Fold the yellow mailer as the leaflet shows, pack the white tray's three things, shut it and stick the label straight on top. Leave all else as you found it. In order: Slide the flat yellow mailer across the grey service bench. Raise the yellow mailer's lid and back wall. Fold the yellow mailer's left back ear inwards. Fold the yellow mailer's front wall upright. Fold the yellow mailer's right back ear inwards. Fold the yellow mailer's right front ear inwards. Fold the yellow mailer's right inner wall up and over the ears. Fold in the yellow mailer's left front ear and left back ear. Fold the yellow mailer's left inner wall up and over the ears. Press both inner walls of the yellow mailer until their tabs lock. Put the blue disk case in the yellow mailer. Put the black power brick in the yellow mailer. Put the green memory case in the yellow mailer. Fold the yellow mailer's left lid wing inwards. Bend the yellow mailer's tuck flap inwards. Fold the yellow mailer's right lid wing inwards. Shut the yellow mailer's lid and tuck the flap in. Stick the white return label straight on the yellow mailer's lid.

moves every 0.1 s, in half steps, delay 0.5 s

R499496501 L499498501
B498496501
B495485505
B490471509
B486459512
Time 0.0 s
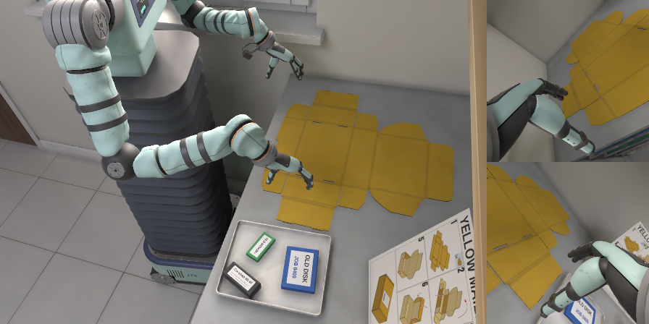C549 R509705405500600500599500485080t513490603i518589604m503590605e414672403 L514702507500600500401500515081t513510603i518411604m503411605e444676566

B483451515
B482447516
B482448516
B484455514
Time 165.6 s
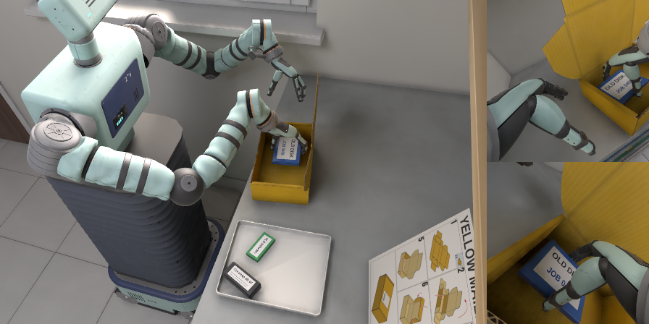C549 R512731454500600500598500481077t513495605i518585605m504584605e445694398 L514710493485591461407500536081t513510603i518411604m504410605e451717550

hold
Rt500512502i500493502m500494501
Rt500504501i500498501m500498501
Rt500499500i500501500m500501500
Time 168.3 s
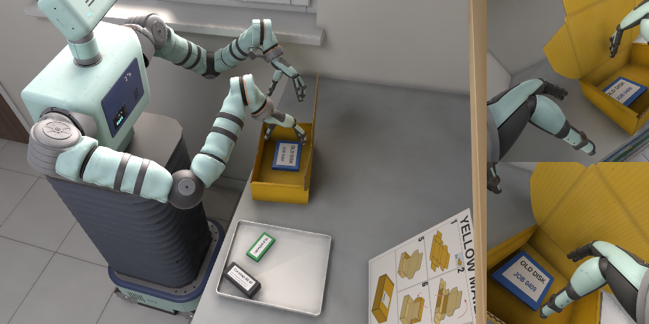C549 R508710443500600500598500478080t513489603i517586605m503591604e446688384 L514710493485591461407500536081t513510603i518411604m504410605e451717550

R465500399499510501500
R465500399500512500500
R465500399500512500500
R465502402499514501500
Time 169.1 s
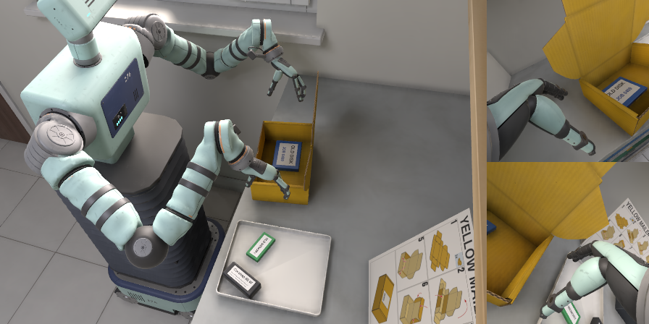C549 R494710399501600500593499463080t513489603i517586605m503591604e424691352 L514710493485591461407500536081t513510603i518411604m504410605e451717550

R468512408499530501500
R473510423499526501500
R479506443500520500500
R487502469
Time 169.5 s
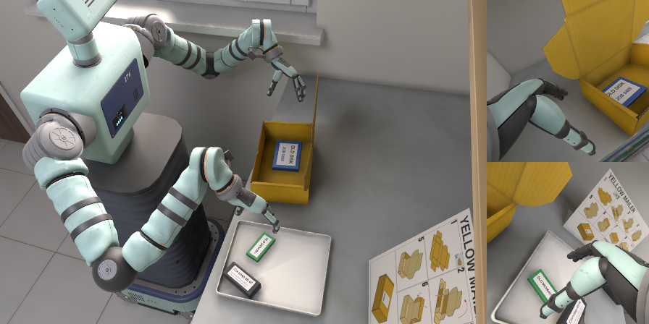C549 R486712377500600500586500449080t513489603i517586605m503591604e409690342 L514710493485591461407500536081t513510603i518411604m504410605e451717550

hold
hold
hold
R499496501
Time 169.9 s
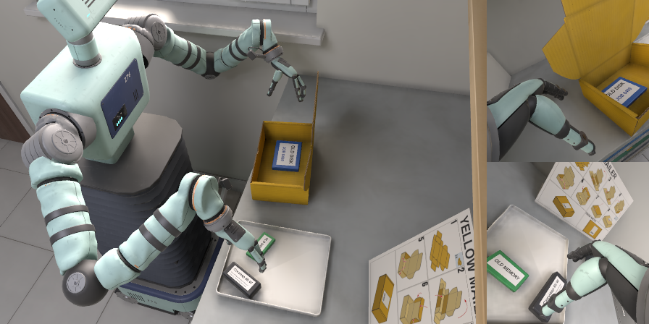C549 R480714359500600500574500433080t513489603i517586605m503591604e399688337 L514710493485591461407500536081t513510603i518411604m504410605e451717550

R497500500t500498499i500506498m500501500
R494520500t500492496i500514493m500507496
R492542500t498491495i500511494m500509495
R492558500t498493496i500508495
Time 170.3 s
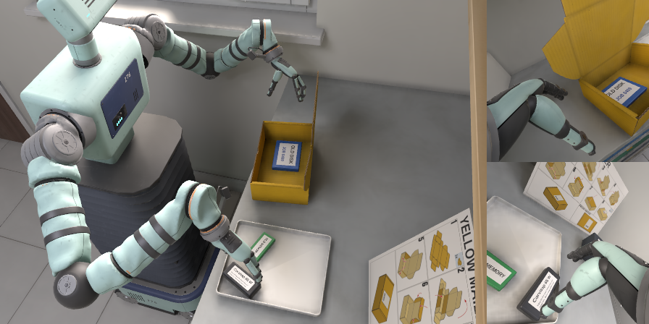C549 R479715356500600500572500431080t513489603i517586605m503591604e398688336 L514710493485591461407500536081t513510603i518411604m504410605e451717550

R493560502t499496497i500505496
R496550502499498499500t501498498i500504496
R497536500
R497518500500500500500t501500500
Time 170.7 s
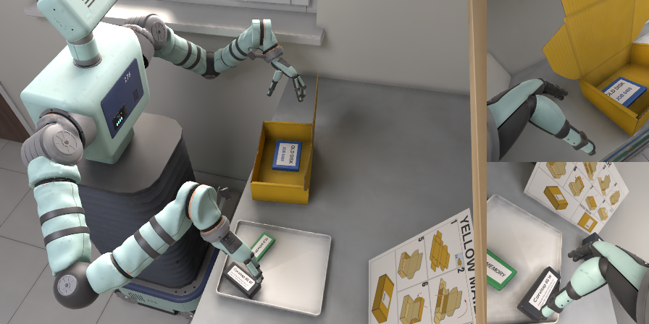C549 R479718356500600500572500431080t513484601i517594602m503595602e397690337 L514710493485591461407500536081t513510603i518411604m504410605e451717550

hold
R499498501
hold
Rt500502501i500499501m500496502
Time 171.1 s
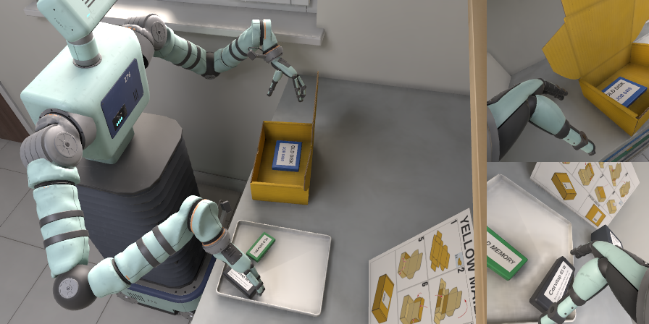C549 R478731356500600500573500432080t512479597i517598600m503600600e394696339 L514710493485591461407500536081t513510603i518411604m504410605e451717550

Rt500505503i500497503m500494504
Rm500494503
Ri500495503m500494503
Ri500492504m500494502
Rm500495502
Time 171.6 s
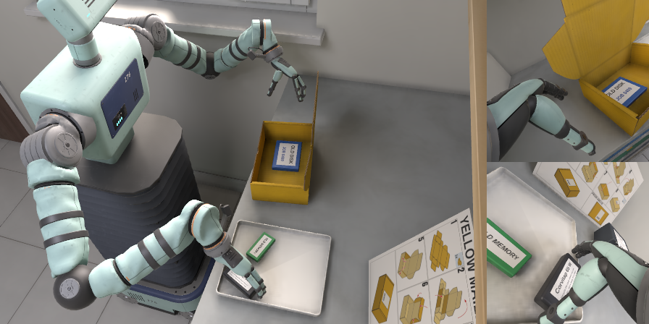C549 R478732356500600500573500432080t513479598i517600597m503600600e394696339 L514710493485591461407500536081t513510603i518411604m504410605e451717550

Rt500504502i500494503m500496501
Rt500506503i500496502m500496501
Rt500503502i500501500m500494501
Rt500505502i500498501m500498501
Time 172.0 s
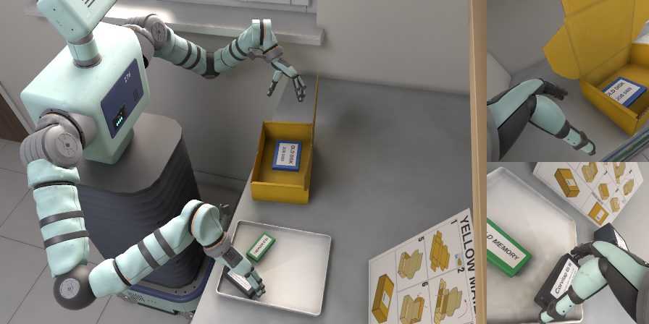C549 R478732356500600500573500432080t513484601i517595601m503593604e394696339 L514710493485591461407500536081t513510603i518411604m504410605e451717550

Rt500512503i500493502m500497500
Rt500518504i500489503m500494500
Rt501519504i500488503m500493500
Rm500493501
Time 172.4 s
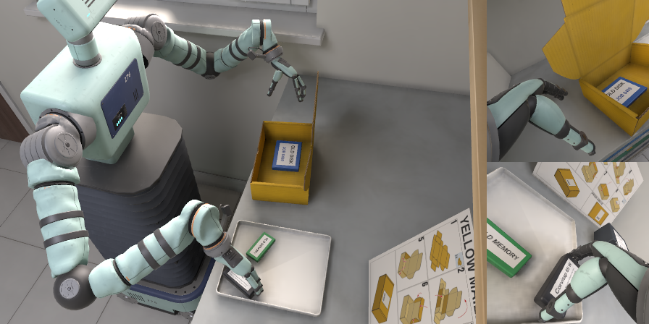C549 R478732356500600500573500432080t512485601i517591604m503588605e394696339 L514710493485591461407500536081t513510603i518411604m504410605e451717550

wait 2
R500476500
R500450503
R503428514499496499500
R510418531500490500500
R521436557500482500500
R531460578500476500500t499516503m500492501
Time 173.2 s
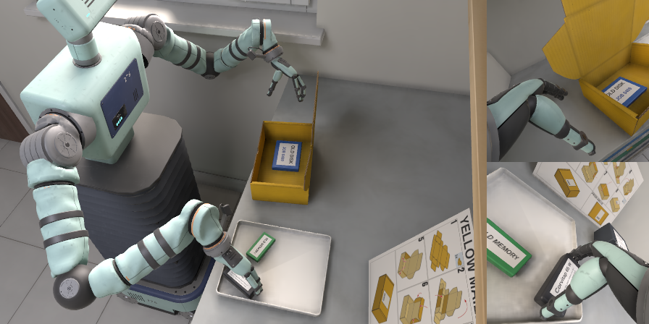C549 R478732356500600500573500432080t513488602i517589604m503588605e394695339 L514710493485591461407500536081t513510603i518411604m504410605e451717550

R534472586500472500500
R535476589500472500500
R535478589500474500500
R535482589501476499500
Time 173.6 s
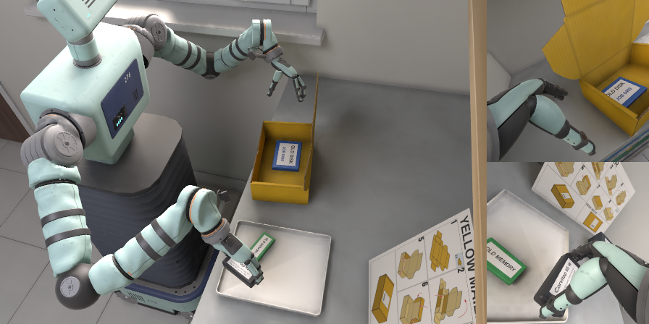C549 R480717361500600500577500436080t513488603i517590604m503589605e401690338 L514710493485591461407500536081t513510603i518411604m504410605e451717550

R535488589501478499500
R535490589500480500500e559508557
R533492591500482500500
R533496591501484499500t498515503i500488503m501491501
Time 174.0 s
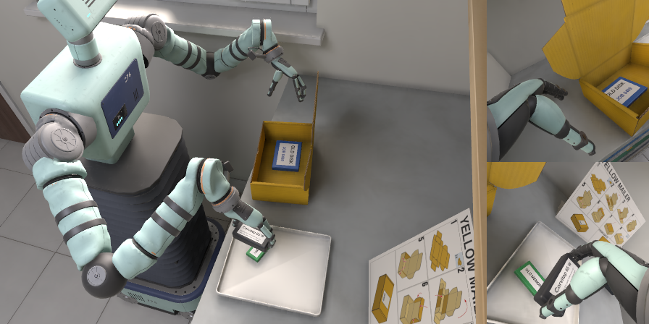C549 R488712380500600500588500453080t513488603i517590604m503589605e415690345 L514710493485591461407500536081t513510603i518411604m504410605e451717550

R535498589501486499500
R533496585501486499500
R527496571501488499500
R519496553501490499500
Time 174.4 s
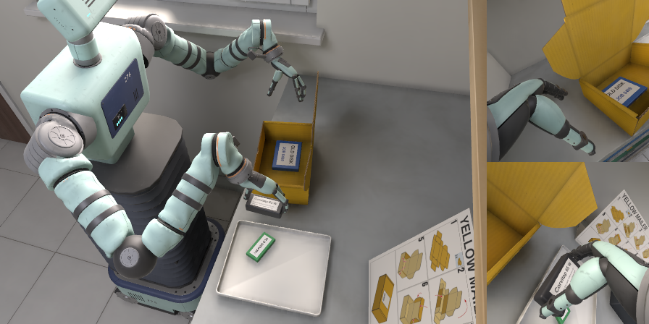C549 R497710400500600499595500468080t513488603i517590604m503589605e429691357 L514710493485591461407500536081t513510603i518411604m504410605e450717550

R508496527
hold
hold
R497496497
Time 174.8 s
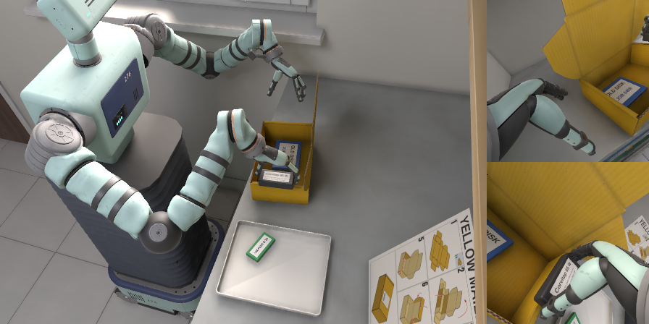C549 R504710419500600499598500478080t512488602i518589604m504589605e439690370 L514710493485591461407500536081t513510603i518411604m504410605e450717550

hold
Rt501515503m499492501
R496506499
R496526499
